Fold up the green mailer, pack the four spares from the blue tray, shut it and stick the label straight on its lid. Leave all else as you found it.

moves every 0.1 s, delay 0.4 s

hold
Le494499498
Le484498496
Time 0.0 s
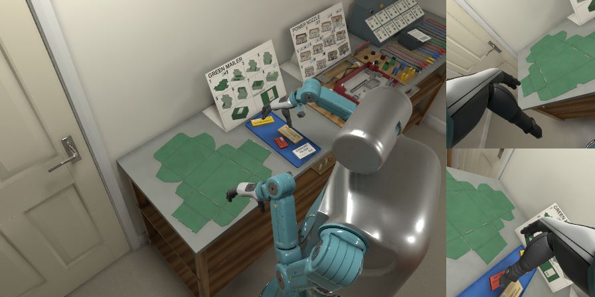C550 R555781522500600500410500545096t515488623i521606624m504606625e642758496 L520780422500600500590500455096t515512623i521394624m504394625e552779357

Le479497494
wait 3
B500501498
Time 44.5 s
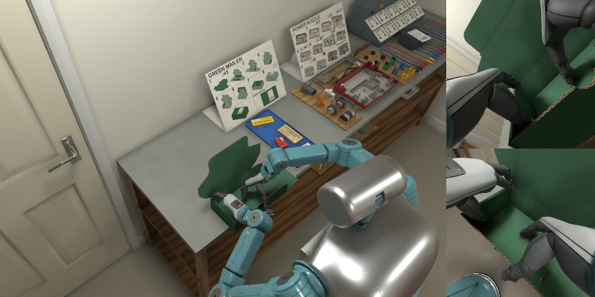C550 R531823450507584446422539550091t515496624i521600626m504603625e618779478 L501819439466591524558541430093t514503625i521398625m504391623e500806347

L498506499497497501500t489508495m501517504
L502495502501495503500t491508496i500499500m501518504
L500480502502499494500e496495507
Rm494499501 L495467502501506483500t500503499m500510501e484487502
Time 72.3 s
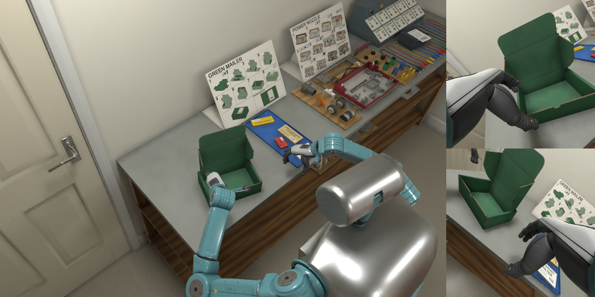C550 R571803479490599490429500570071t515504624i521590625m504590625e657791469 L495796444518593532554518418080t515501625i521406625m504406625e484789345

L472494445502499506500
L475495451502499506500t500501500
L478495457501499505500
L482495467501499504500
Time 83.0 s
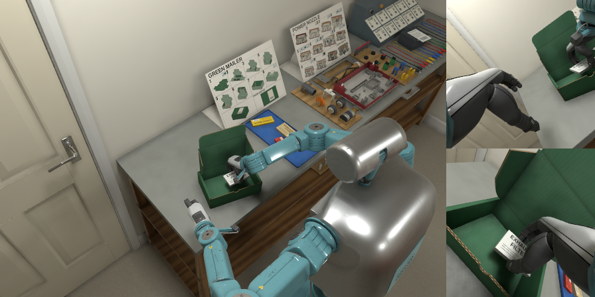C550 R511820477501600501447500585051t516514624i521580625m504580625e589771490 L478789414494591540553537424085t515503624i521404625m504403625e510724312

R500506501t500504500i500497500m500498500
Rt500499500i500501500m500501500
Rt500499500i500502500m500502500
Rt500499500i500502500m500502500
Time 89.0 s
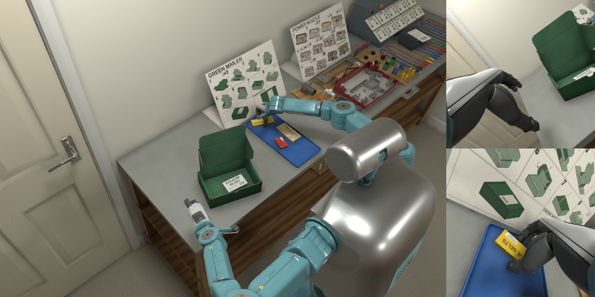C550 R546829570500600500470500595050t515514624i521579625m504579625e618765515 L478789414494591540553537424085t515503624i521404625m504403625e510724312

Rt500507499i500493499m500495499
Rt501512498i500490498m500494499
Rt501515497i500490498
Rt501516497i499490498m500495499
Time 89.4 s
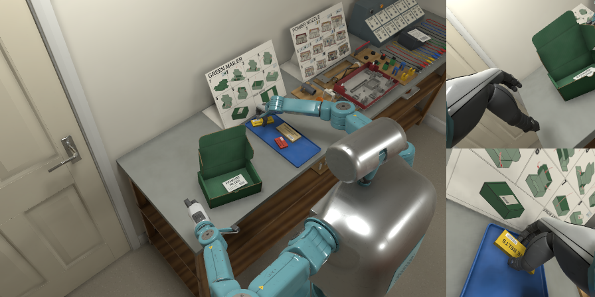C550 R546829570500600500470500595038t515521624i521574625m504575625e618765515 L478789414494591540553537424085t515503624i521404625m504403625e510724312

Rm500494499
hold
Ri500490498
hold
R500498500
R500488500e503491503
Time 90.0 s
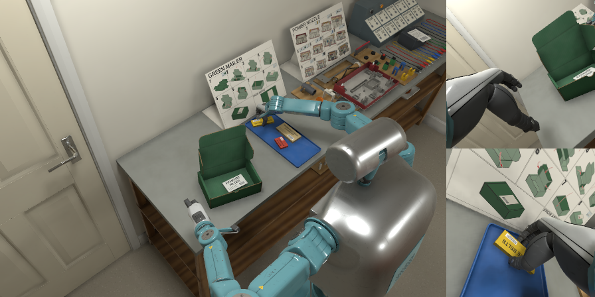C550 R546829570500600500470500595035t515522624i521572625m504572625e618765515 L478789414494591540553537424085t515503624i521404625m504403625e510724312

R500478499500499500500e507486505
R502476493500498500500e514486507
R504479483500497500500
R507482467500494500500
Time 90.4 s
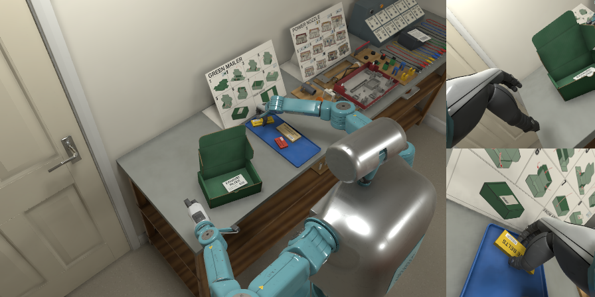C550 R546828570500600500470500595035t515522624i521572625m504572625e619764516 L478789414494591540553537424085t515503624i521404625m504403625e510724312

R509483452500491500500
R512484441499489500500
R512486435499488500500e527492506
R511488431499487499500
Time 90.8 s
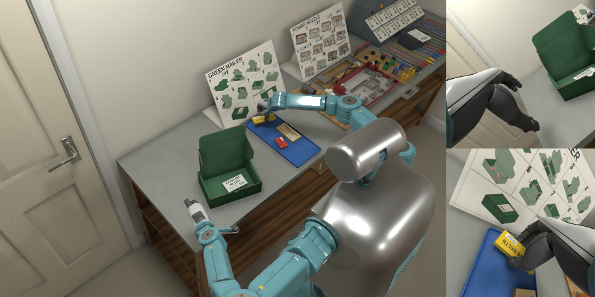C550 R548818563500600500465500594035t515522624i521572625m504572625e627759519 L478789414494591540553537424085t515503624i521404625m504403625e510724312

R510490430499487499500
R508491430499488499500
R506492430499488499500e495497500
R504492430499488499500
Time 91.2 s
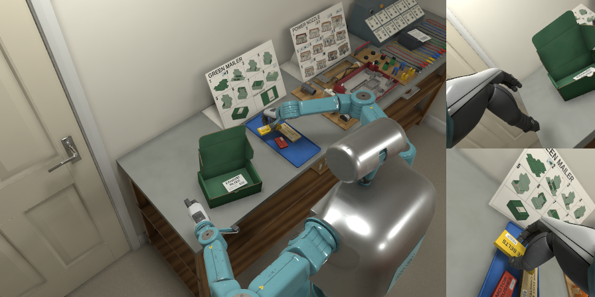C550 R553812537499600501450499586035t515522624i521572625m504572625e638756522 L478789414494591540553537424085t515503624i521404625m504403625e510724312

R501492430499489499500
R496493433499490500500
R489494438499493500500e457501490
R478496448500500499500e445500483
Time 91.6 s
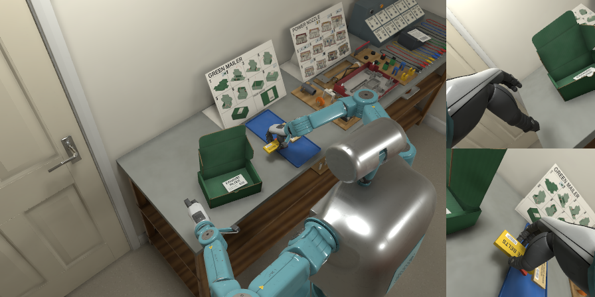C550 R556809508500600501436499576035t515522624i521572625m504572625e637756522 L478789414494591540553537424085t515503624i521404625m504403625e510724312

R467497458500507499500
R454498465499516500500
R445499471499523500500e432494455
R439500489500523500500e444487456
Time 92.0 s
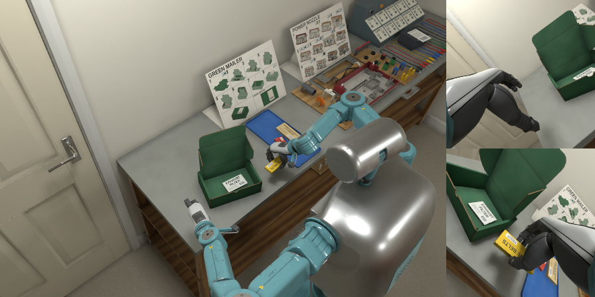C550 R551806482500600500429500571035t515522624i521572625m504572625e620757518 L478789414494591540553537424085t515503624i521404625m504403625e510724312

R438501509501518500500e459491461
R449506517500512501500e474499471
R463513516500507501500e484507479
R477528510e492519485
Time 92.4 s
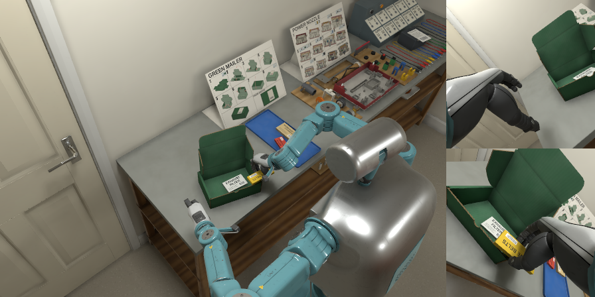C550 R529806471501600500452501588035t515522624i521572625m504572625e593755501 L478789414494591540553537424085t515503624i521404625m504403625e510724312

R487541506e497525489
R494540504
R498530503
R499519503
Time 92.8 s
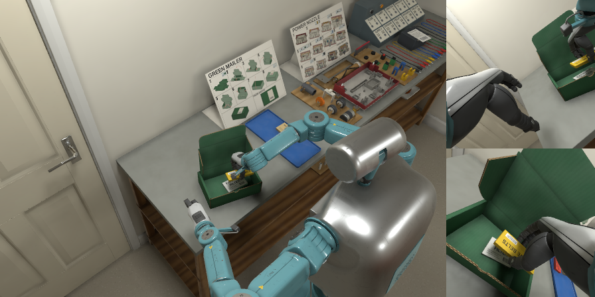C550 R513812476502600499463501593035t515522624i521572625m504572625e585758490 L478789414494591540553537424085t515503624i521404625m504403625e510724312

R500513502t501512498i500493499m500496499
Rt500504500i500498500m500499500
Rt500499500i500501500m500501500
R500500500t500499500i500501500m500501500
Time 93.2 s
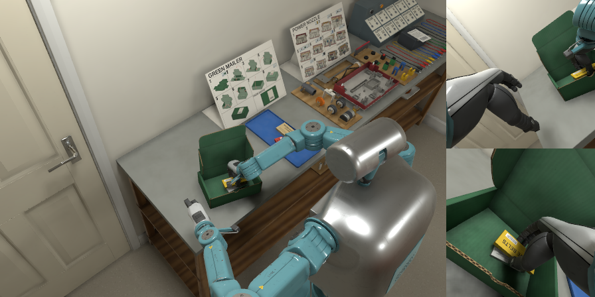C550 R511825477501600500463501593035t515522624i521572625m504572625e585765487 L478789414494591540553537424085t515503624i521404625m504403625e510724312

Rt500498500i500502500m500502500
Rt500498500i500502500m500503500
Rt500496500i500504500m500504500
Ri500503500
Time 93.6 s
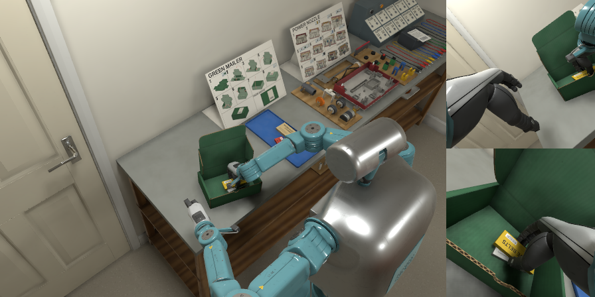C550 R511826478501600500463500593038t515520625i521573625m504573626e585766487 L478789414494591540553537424085t515503624i521404625m504403625e510724312

Rt500498500
hold
hold
hold
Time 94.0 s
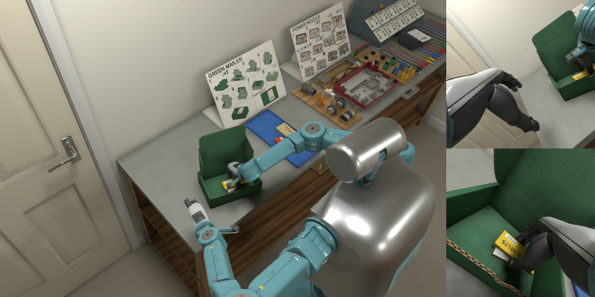C550 R511826478501600500463500593045t515517625i521577625m504577626e585766487 L478789414494591540553537424085t515503624i521404625m504403625e510724312

R500493500t500498500i500503500m500502500
R501484500
R504468497500499500500i500502500
R510456493500497501500
R524460485500493500500
R538473480500490500500t500499500i500501500m500501500
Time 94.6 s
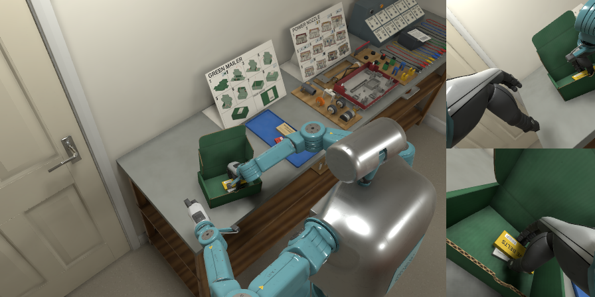C550 R511824478501600500463500593048t515516625i521578625m504578626e585765488 L478789414494591540553537424085t515503624i521404625m504403625e510724312

R550485484500487499500
R557493493500484499500
R559498511500481499500e549497541
R557500526500480499500e563493544
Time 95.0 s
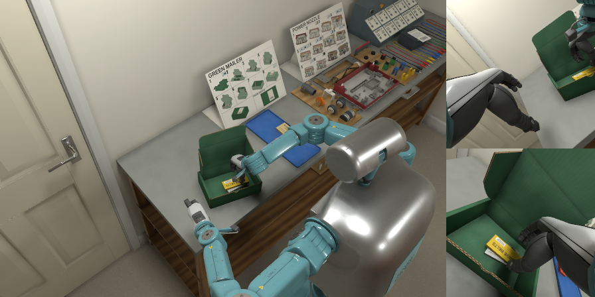C550 R518809473499600500456500590050t515514625i521579625m504580626e589759496 L478789414494591540553537424085t515503624i521404625m504403625e510724312

R549501533499478499500e571492540
R540502535499475498500
R530502539499471498500
R524502542500468499500
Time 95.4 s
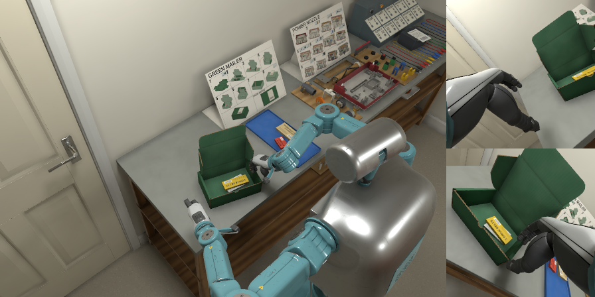C550 R541806474499600501436499577051t515514625i521580625m504580626e609758512 L478789414494591540553537424085t515503624i521404625m504403625e510724312

R519502544500466500500
R515503545500466500500e553484500
R511504545499468500500e535484498
R508503544500470500500
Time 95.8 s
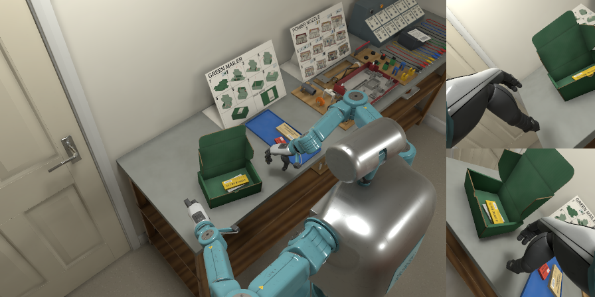C550 R557806489501600500412501547051t515514625i521580625m504580626e641755523 L478789414494591540553537424085t515503624i521404625m504403625e510724312

R507504543500471500500
R506505544500473500500
R506506543500476501500
R505508538500482501500
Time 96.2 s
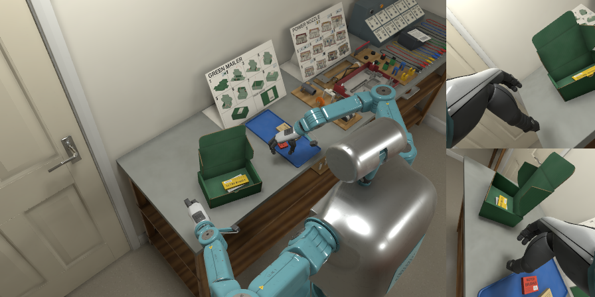C550 R563808508501600500400501501051t515514625i521580625m504580626e657750522 L478789414494591540553537424085t515503624i521404625m504403625e510724312

R505511531500489500500
R505517525501495500500
R504519519501498500500
R502513510
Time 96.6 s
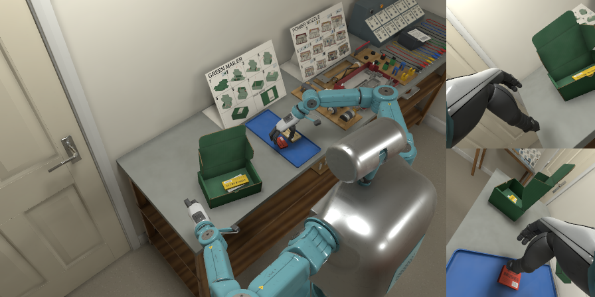C550 R565810526500600500406500466051t515514625i521580625m504580626e655753522 L478789414494591540553537424085t515503624i521404625m504403625e510724312

hold
hold
hold
R501512499
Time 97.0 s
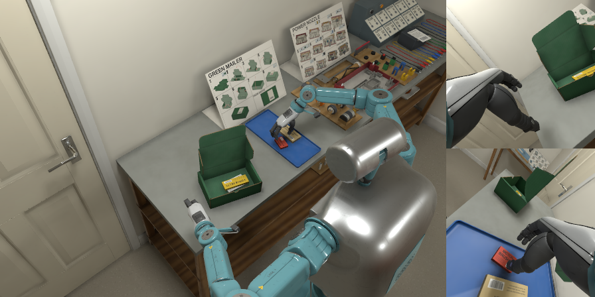C550 R567816536500600500409500459051t515514625i521580625m504580626e652757522 L478789414494591540553537424085t515503624i521404625m504403625e510724312

R502524498
R502527498
R500522499e497506499
R500516499
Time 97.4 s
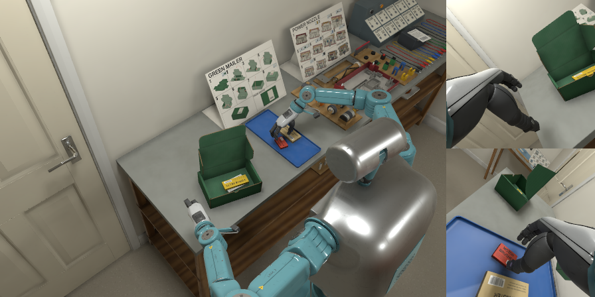C550 R567817536500600500409500459051t515514625i521580625m504580626e652757522 L478789414494591540553537424085t515503624i521404625m504403625e510724312

R500510500
R500505500
R500502500
hold
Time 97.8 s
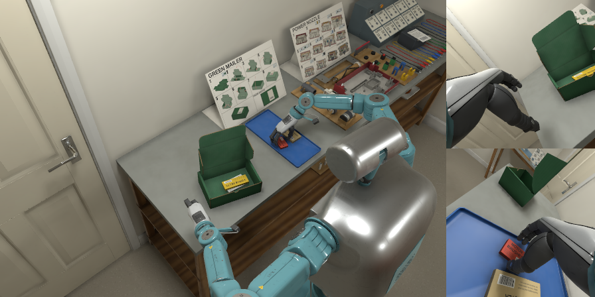C550 R567827535500600500409500459051t515514625i521580625m504580626e651761522 L478789414494591540553537424085t515503624i521404625m504403625e510724312

Rt500503500i500497500m500496500
Rt500509500i500492500m500491500
Rt501502500i500498500m500498500
Rt501506499i500496500m500498499
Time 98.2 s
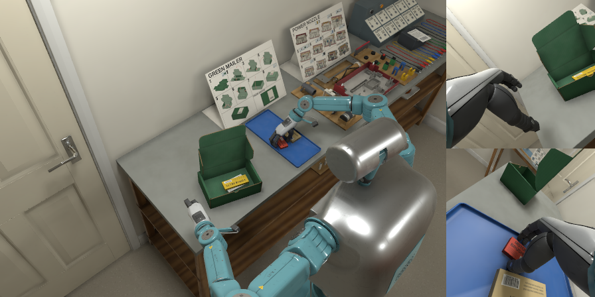C550 R567829535500600500409500459051t515514625i521580625m504580626e651762521 L478789414494591540553537424085t515503624i521404625m504403625e510724312

Rt501512498i500493499m500496499
Rt501517496i499489498m500493498
hold
Rt501514497i499490498m500494499
Ri500490498
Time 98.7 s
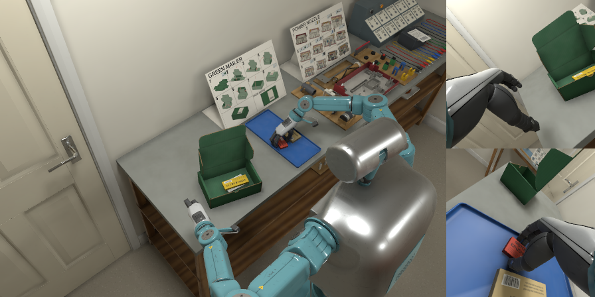C550 R567829535500600500409500459041t515520624i521575625m504575625e651762521 L478789414494591540553537424085t515503624i521404625m504403625e510724312

hold
hold
R500488500
R500477499500501500500
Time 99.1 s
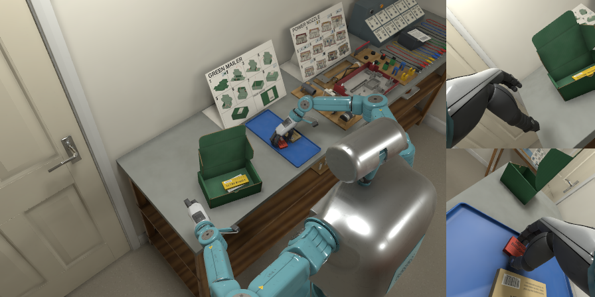C550 R567829535500600500409500459035t516523624i521573625m504573625e651762521 L478789414494591540553537424085t515503624i521404625m504403625e510724312

R499474495500504500500
R499478487500507500500
R498480476500514500500
R496481465500521500500
R494483458499524500500
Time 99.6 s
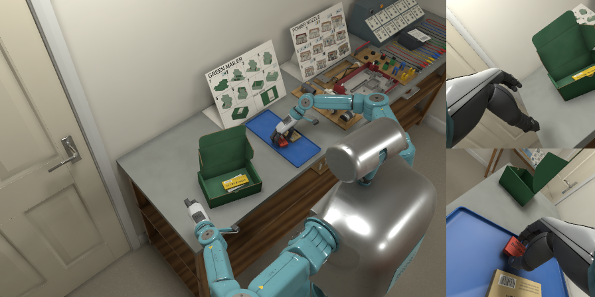C550 R567823535500600500408500460035t516523624i521573625m504573625e653758522 L478789414494591540553537424085t515503624i521404625m504403625e510724312

R493486456499525500500
R492488456499526500500
R491489455499528500500
R488489453500530500500
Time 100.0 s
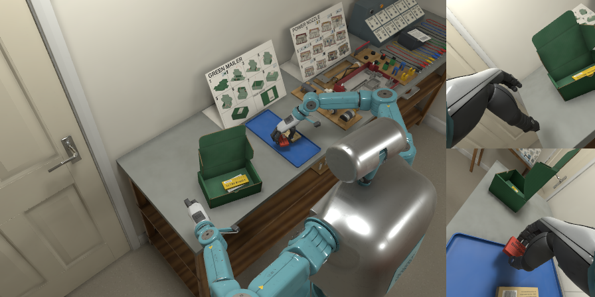C550 R566815523500600501402501482035t516523624i521573625m504573625e659752522 L478789414494591540553537424085t515503624i521404625m504403625e510724312

R484489450500532500500
R479489448500534501500
R473492450500534501500e416507488
R468495456500531500500e413505478
